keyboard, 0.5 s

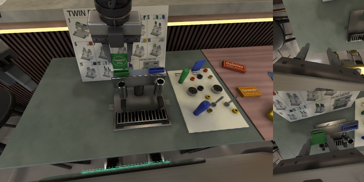R -53 217 277, -6 99 15, 99 5 11, 49. L -302 219 179, 0 100 0, 97 0 -24, 59. Base. Head -6 55. Camera 429, 0 82 57, 100 0 0

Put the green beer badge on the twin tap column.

R> d1 f12 s1 k1 x8
